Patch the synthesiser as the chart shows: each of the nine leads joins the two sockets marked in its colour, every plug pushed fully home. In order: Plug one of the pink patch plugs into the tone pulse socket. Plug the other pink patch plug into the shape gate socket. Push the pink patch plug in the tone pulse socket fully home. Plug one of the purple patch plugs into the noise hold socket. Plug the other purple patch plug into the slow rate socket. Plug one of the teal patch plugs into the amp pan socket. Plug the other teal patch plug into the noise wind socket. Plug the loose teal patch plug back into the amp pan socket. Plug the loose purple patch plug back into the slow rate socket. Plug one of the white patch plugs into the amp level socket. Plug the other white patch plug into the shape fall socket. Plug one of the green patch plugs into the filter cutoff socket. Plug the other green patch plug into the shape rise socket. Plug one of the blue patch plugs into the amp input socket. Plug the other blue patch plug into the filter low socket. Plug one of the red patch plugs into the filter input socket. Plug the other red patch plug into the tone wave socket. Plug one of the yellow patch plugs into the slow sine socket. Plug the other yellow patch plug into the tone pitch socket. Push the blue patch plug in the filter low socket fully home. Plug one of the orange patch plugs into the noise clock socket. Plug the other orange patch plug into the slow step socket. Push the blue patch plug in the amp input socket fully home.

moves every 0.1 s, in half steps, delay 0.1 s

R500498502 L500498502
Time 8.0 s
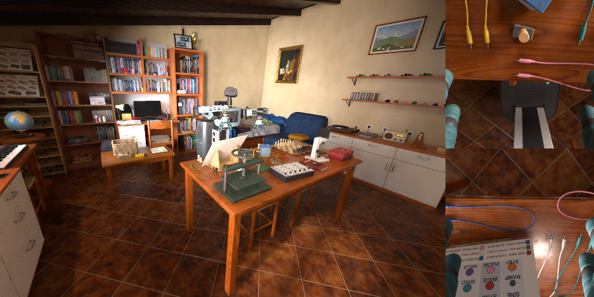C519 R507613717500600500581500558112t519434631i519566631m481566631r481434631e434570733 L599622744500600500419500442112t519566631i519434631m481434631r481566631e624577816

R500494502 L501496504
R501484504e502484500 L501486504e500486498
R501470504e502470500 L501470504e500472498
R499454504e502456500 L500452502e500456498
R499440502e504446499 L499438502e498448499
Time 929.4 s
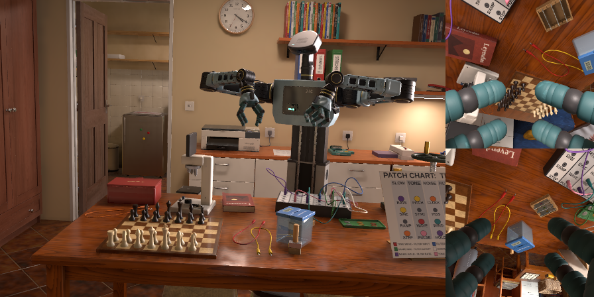C509 R530540732513590458595500531048t519468631i519532631m481532631r481468631e480498818 L592540705459590483538500407020t519518609i519482609m481482609r481518609e691500718

B491466519
B490462522
B489459523
B488456525
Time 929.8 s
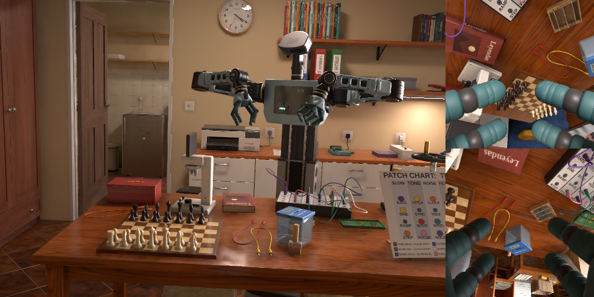C509 R524540738516590459593500536048t519468631i519532631m481532631r481468631e469498820 L587540714460590481543500410020t519518609i519482609m481482609r481518609e685500733

B488453527
B488450528
B487448529
B486445531
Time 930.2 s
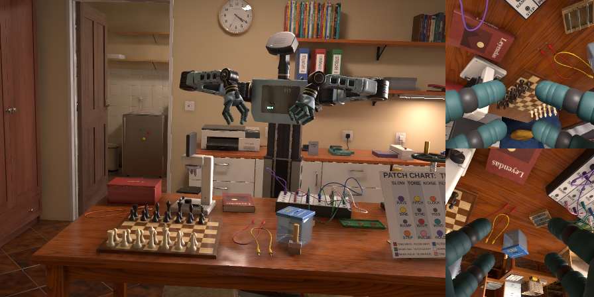C509 R514540744519590460590500544048t519468631i519532631m481532631r481468631e454498822 L579540725462590478550500413020t519518609i519482609m481482609r481518609e675500752

B485442533
B485440534
B485438535
B484436537
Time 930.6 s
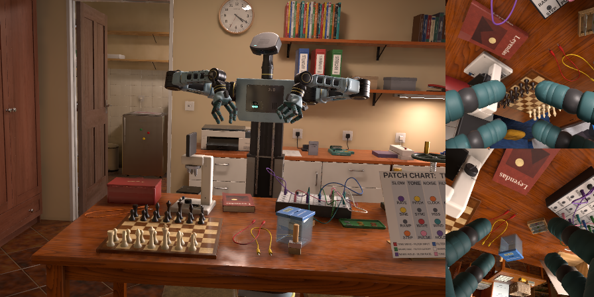C509 R501540751523590462585500552048t519468631i519532631m481532631r481468631e434498822 L568540739464590474558500419020t519518609i519482609m481482609r481518609e662500774

B484434538
B483432538
B483431539
B483430540
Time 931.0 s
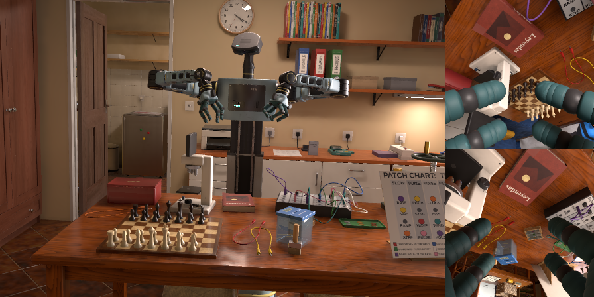C509 R486540757527590465579500562048t519468631i519532631m481532631r481468631e412498821 L554541753468590470567500426020t519518609i519482609m481482609r481518609e643500797

B483428541
B482427541
B482427542
B482426542
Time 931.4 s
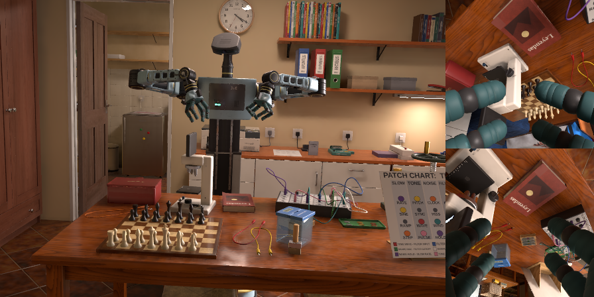C509 R469540762531590469571500571048t519468631i519532631m481532631r481468631e388498816 L537540766471590467576500435020t519518609i519482609m481482609r481518609e620500821

B482426542
B482426542
B482425542
B482425542
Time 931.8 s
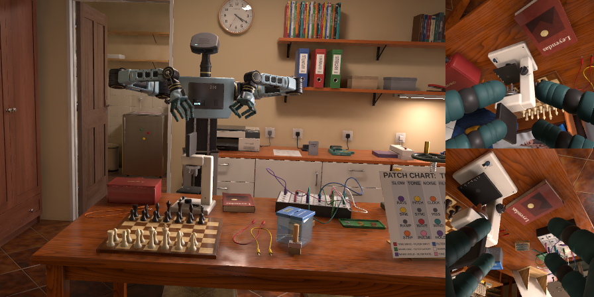C509 R451540765535590473561500579048t519468631i519532631m481532631r481468631e364498808 L518540777476590463583500445020t519518609i519482609m481482609r481518609e594500842

B482426542
B482427542
B483428541
B483429541
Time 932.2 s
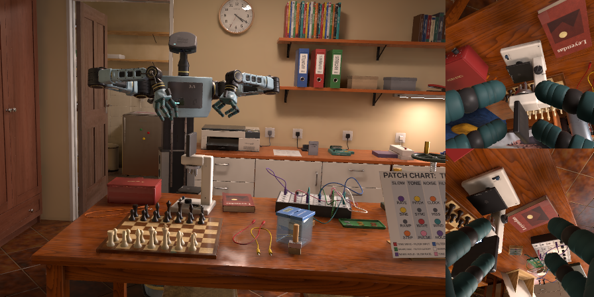C509 R433540765538590478551500586048t519468631i519532631m481532631r481468631e341498798 L498540786481590461589500455020t519518609i519482609m481482609r481518609e565500860

B483430540
B483431539
B483432538
B484434537
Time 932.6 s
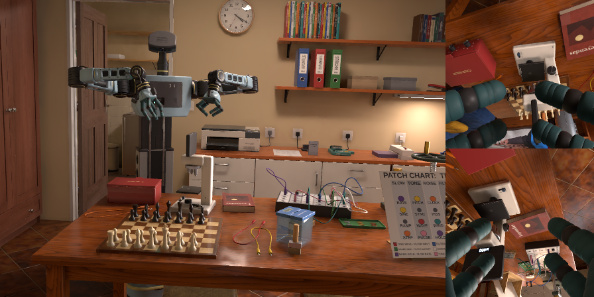C509 R416540764540590482541500591048t519468631i519532631m481532631r481468631e321498785 L478540791485590459594500466020t519518609i519482609m481482609r481518609e536500873

B484436536
B485438535
B485440534
B486443533
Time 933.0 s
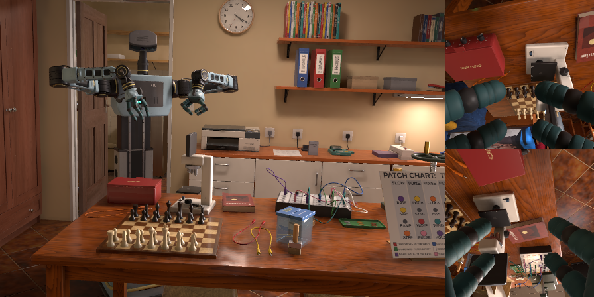C509 R401540760542590487531500595048t519468631i519532631m481532631r481468631e304498771 L460540795490590457597500476020t519518609i519482609m481482609r481518609e508500882

B486445531
B487448530
B487451528
B488454527
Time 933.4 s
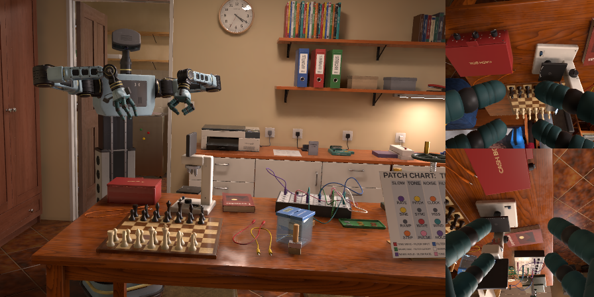C509 R388540756543590490522500598048t519468631i519532631m481532631r481468631e291498758 L444540796494590457599500485020t519518609i519482609m481482609r481518609e483500887

B489456525
B490460523
B490463521
B491466519
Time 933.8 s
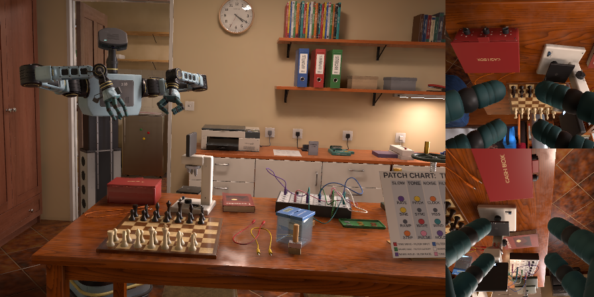C509 R379540752544590494515500599048t519468631i519532631m481532631r481468631e281498746 L431540796497590456600500493020t519518609i519482609m481482609r481518609e463500890

B492470517
B493474515
B494477513
B495480511
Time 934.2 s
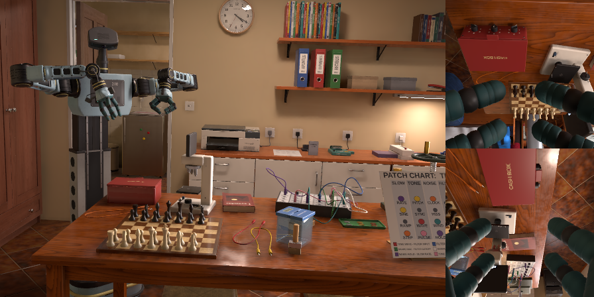C509 R372540749544590496510500600048t519468631i519532631m481532631r481468631e274498738 L422540795499590456600500498020t519518609i519482609m481482609r481518609e449500891

B495484509
B496488507
B498492505
B499495503
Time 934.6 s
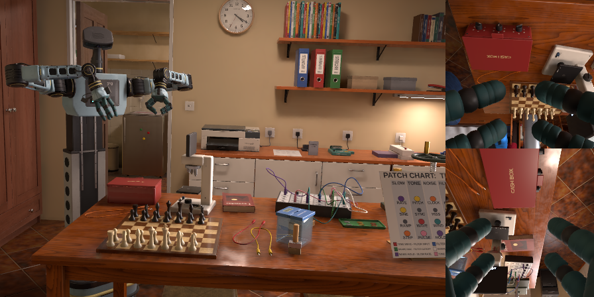C509 R369540748544590497507500600048t519468631i519532631m481532631r481468631e271498733 L418540795500590456600500500020t519518609i519482609m481482609r481518609e442500891

hold
B500497501
B500494503
B501491506
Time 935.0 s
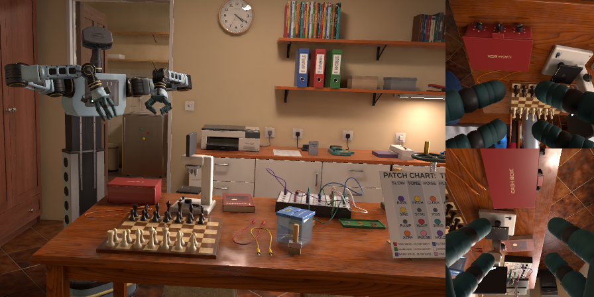C509 R369540747544590497507500600048t519468631i519532631m481532631r481468631e270498732 L418541795500590456600500501020t519518609i519482609m481482609r481518609e440500891

B501487508
L496498499 B501483509
B501480511
B501477513
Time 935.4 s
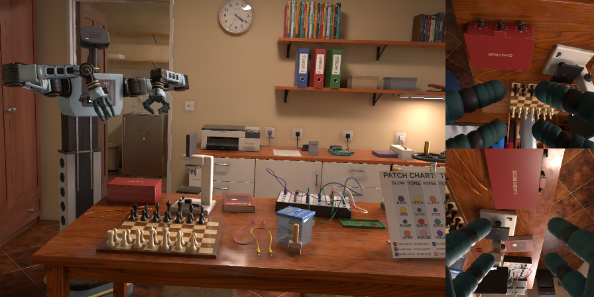C509 R367540744544590498504500600048t519468631i519532631m481532631r481468631e269498727 L415540793501590456600500503020t519518609i519482609m481482609r481518609e435500890

B502474515
B502471516
B502467518
B502464520
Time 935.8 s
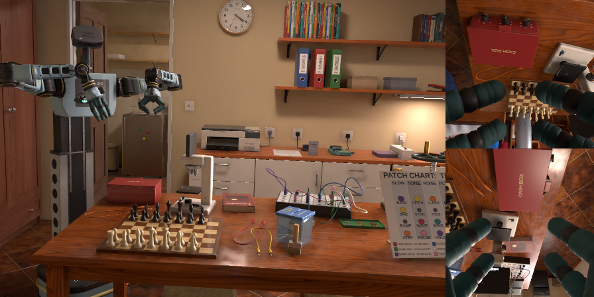C509 R364540738544590500500500600048t519468631i519532631m481532631r481468631e267498717 L410540789503590456600500507020t519518609i519482609m481482609r481518609e426500887

B503461522
B503459523
B503456525
B504453527
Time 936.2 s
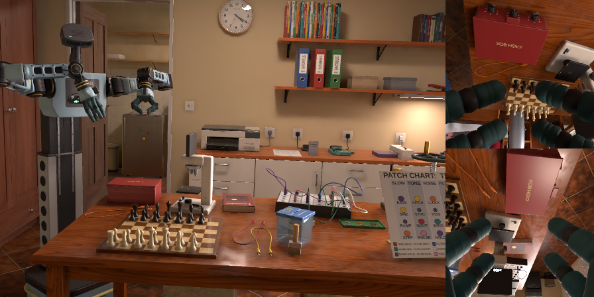C509 R360540729544590503493500600048t519468631i519532631m481532631r481468631e265498702 L402540782506590457599500514020t519518609i519482609m481482609r481518609e413500882

B504450528
B504447529
B504445531
B505443532
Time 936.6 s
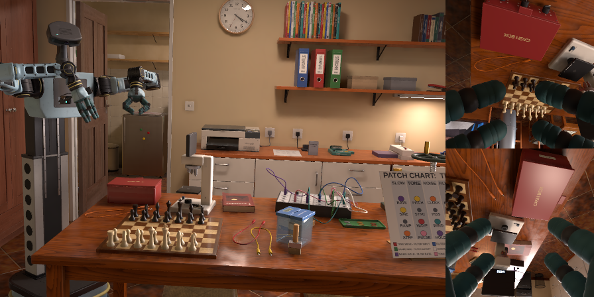C509 R356540716543590507485500599048t519468631i519532631m481532631r481468631e264498682 L393540773510590457597500522020t519518609i519482609m481482609r481518609e396500873

B505441533
B505439534
B505437536
B505436537
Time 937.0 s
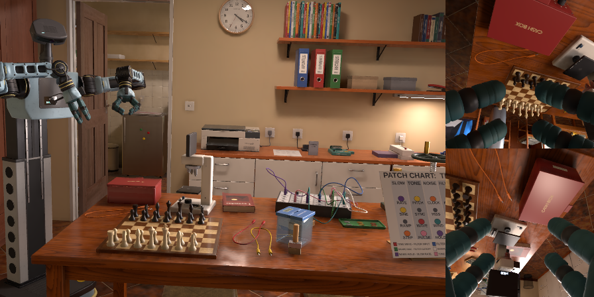C509 R353540701543590511475500597048t519468631i519532631m481532631r481468631e264498659 L384540762514590458595500532020t519518609i519482609m481482609r481518609e377500862

B506434537
B506432538
B506431539
B506430539
